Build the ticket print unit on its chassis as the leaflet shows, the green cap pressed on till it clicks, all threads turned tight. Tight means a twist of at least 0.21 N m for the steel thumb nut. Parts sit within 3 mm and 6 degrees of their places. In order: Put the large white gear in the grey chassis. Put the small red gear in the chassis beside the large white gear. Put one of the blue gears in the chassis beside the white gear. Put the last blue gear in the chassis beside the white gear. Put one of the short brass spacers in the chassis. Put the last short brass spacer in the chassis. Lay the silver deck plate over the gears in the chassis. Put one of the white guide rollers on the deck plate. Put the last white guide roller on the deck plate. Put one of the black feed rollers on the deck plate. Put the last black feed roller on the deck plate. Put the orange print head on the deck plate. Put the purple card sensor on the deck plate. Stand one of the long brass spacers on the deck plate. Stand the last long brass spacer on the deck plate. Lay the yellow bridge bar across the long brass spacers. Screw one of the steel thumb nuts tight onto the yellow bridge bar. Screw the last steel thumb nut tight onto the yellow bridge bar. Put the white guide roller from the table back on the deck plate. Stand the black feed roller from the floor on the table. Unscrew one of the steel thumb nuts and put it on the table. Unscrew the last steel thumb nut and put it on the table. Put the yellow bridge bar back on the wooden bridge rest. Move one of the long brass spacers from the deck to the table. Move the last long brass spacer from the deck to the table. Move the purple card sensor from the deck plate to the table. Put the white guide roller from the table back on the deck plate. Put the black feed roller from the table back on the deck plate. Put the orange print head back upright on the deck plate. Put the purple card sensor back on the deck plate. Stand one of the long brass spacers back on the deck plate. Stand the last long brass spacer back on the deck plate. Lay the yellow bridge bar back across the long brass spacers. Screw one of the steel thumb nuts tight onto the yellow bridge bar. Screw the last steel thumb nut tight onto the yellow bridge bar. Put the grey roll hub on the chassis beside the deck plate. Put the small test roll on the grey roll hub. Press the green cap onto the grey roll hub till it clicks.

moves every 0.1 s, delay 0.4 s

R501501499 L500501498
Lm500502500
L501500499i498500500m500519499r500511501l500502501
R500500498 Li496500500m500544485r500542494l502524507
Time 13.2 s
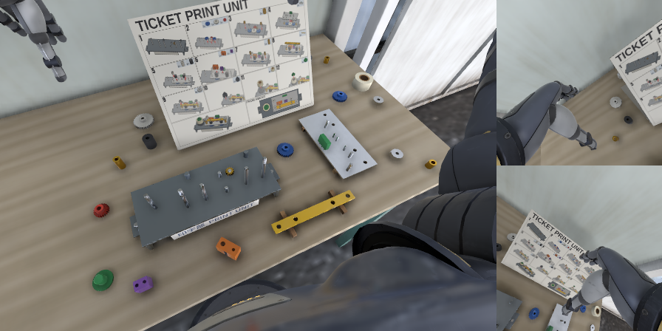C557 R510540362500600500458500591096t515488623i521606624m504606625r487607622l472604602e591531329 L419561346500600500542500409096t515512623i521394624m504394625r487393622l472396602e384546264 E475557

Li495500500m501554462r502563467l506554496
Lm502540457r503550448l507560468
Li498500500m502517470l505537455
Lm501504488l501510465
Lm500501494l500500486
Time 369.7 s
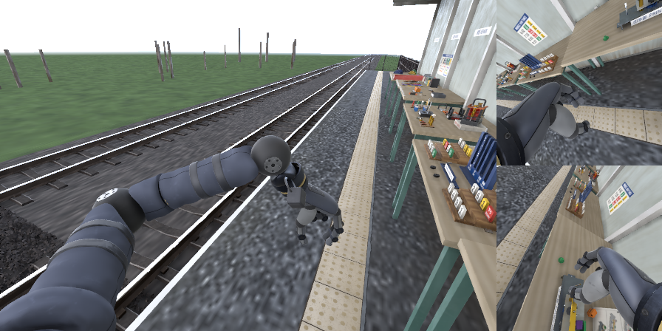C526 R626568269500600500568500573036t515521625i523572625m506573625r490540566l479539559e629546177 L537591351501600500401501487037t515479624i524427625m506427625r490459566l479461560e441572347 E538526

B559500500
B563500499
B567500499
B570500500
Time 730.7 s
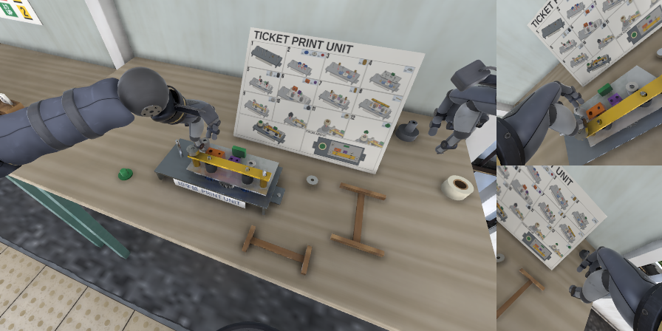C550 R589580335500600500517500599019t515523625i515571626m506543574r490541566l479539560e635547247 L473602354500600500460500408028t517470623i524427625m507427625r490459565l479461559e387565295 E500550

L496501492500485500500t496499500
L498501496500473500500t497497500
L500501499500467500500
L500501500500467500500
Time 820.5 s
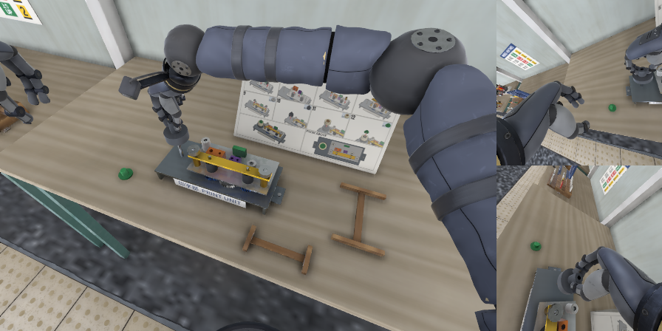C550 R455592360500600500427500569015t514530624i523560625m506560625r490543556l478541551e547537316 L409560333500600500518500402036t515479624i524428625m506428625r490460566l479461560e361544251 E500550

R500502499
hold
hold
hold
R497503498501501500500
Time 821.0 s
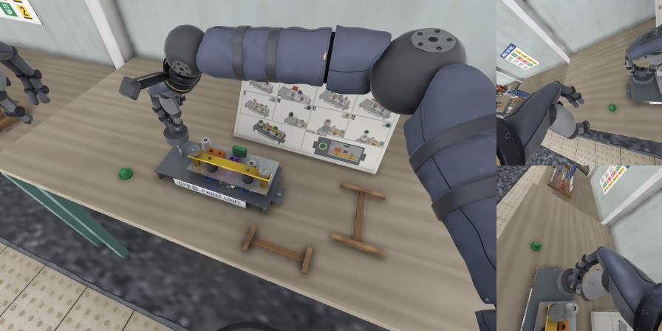C550 R455592360500600500427500569015t514530624i523560625m506560625r490543556l478541551e547537316 L409560334500600500518500402036t515479624i524428625m506428625r490460566l479461560e361544251 E500550

R495506498
R496507498501500500500
R498507498
R499508498 L499501499
R499511498
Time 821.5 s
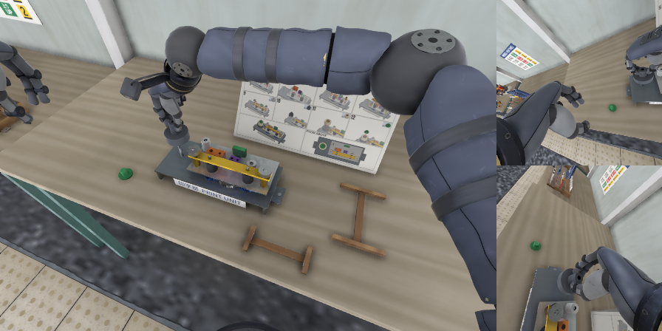C550 R455593360500600500428500569015t514530624i523560625m506560625r490543556l478541551e547537316 L409560334500600500518500402036t515479624i524428625m506428625r490460566l479461560e361544251 E500550

R499517498
R499523498
R499525499
R499524499e504513501
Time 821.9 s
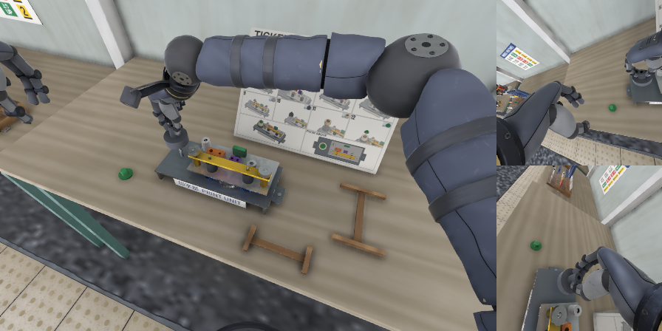C550 R454596360500600501428499569015t514530624i523560625m506560625r490543556l478541551e546539316 L409560334500600500518500402036t515479624i524428625m506428625r490460566l479461560e361544251 E500550

R499518499e502509501
R499511498
R499506498
hold
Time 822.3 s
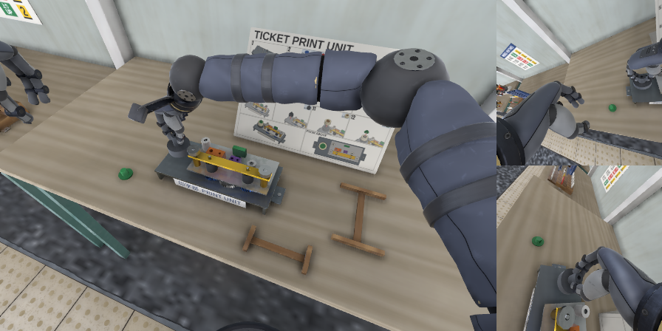C550 R454604360500600501428499569015t514530624i523560625m506560625r490543556l478541551e546544316 L409560334500600500518500402036t515479624i524428625m506428625r490460566l479461560e361544251 E500550

hold
R499500499t502515496i499493498m500493497
Rt501505499i500498499m500498499
Rt500499500i500501500m500501500
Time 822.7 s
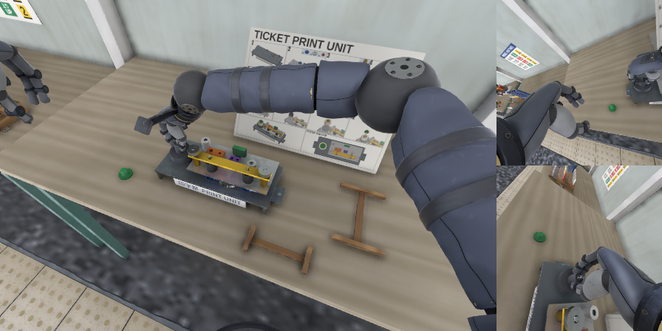C550 R454610360500600501428499569015t514530624i523560625m506560625r490543556l478541551e545546317 L409560334500600500518500402036t515479624i524428625m506428625r490460566l479461560e361544251 E500550

Rt500498500i500502500m500502500
Rt500497500i500503500m500503500
Rt500496500i500504500m500504500
Rt500496500i500506500m500506500r500500503l500499504
Rt501498500r500499504l500499503
R499499498t501498500i500504500m500504500r500498507l501498506
R499490498t501490500i500511500m500511500l501500503
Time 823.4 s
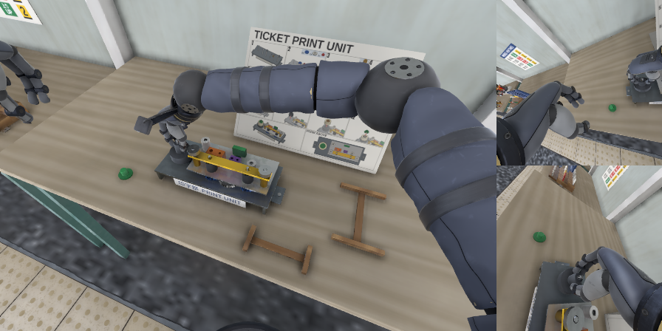C550 R454609360500600501428499569021t514528624i524563625m506563625r490543556l478541551e545546317 L409560334500600500518500402036t515479624i524428625m506428625r490460566l479461560e361544251 E500550

R502480498t500482500i500518500m500518500r500501503l500500503
R512472497t500480500i500520500m500520500r500500502l500500502
R524469495500499500500r500500502
R538476494500498500500e545486498
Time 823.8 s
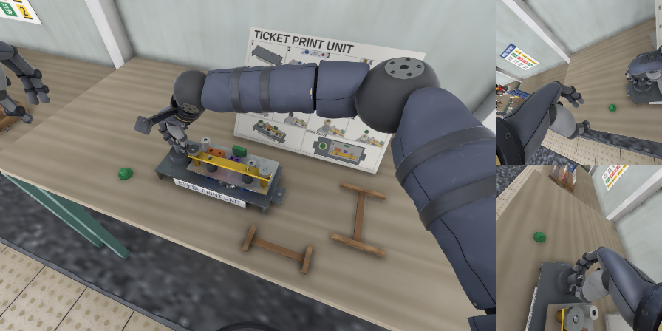C550 R454609360500600501428499569030t515524624i524569625m506569625r490541561l478540555e545546317 L409560334500600500518500402036t515479624i524428625m506428625r490460566l479461560e361544251 E500550

R550489491t499491500r500499501l501500501e555490495
R554499491499497500500t500498500
R553505491499496500500
R551508491500495499500
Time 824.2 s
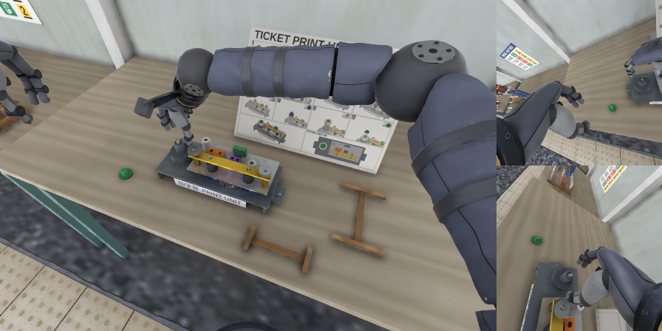C550 R457600360499600502428498569063t516510625i524589625m506589625r490541564l478540558e552540316 L409560334500600500518500402036t515479624i524428625m506428625r490460566l479461560e362544251 E500550

R551508491500494499500e552507483
R552507491499494499500l500499500
R553506491499495500500
R553507491499495500500 L500501499
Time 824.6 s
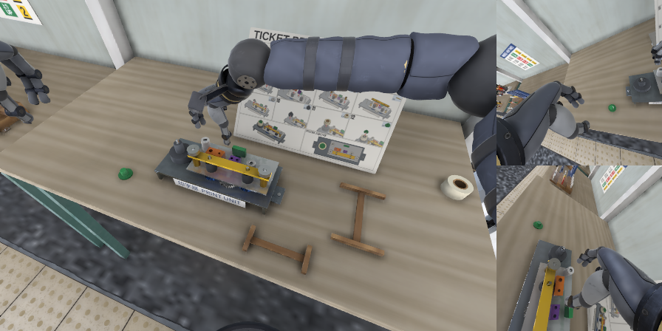C550 R481596357499600501425498566075t515501625i524592625m506592625r490540566l479540559e574538314 L409560334500600500518500402036t515479624i524428625m506428625r490460566l479461560e361544251 E500550

R553506492500494499500
R553507491500494499500e540510469
R552506491499495499500
R551506491499495500500
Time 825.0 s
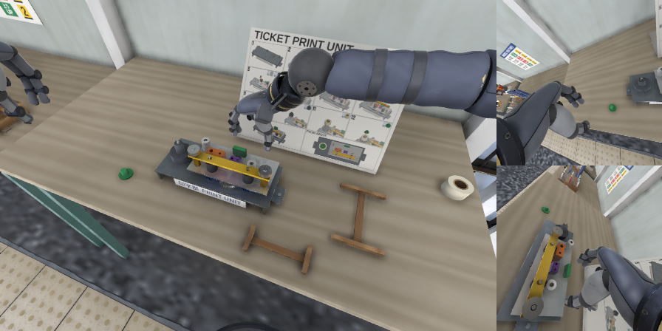C550 R501598354499600501420499560075t515502625i524592625m506592625r490540566l479539559e595540305 L409560334500600500518500402036t515479624i524428625m506428625r490460566l479461560e361544251 E500550

R552507491500494500500
R552507492500494499500
R552506492500495499500e521507469
R551506492500495499500 Le503493510
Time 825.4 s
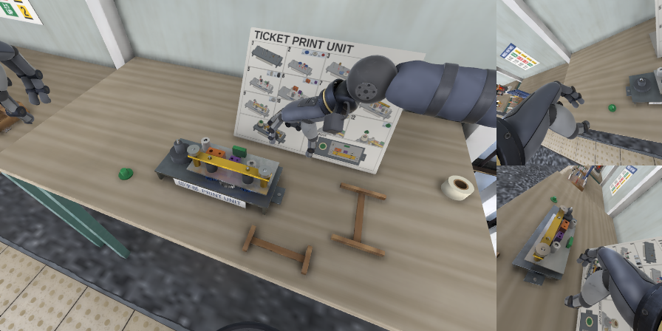C550 R524601351499600501415499553075t515502625i524592625m506592625r490540566l479539559e612544292 L409560334500600500518500402036t515479624i524428625m506428625r490460566l479461560e361544251 E500550

R552505491500494499500
R552506491499494500500
R552506491499494500500
R552507492500494499500
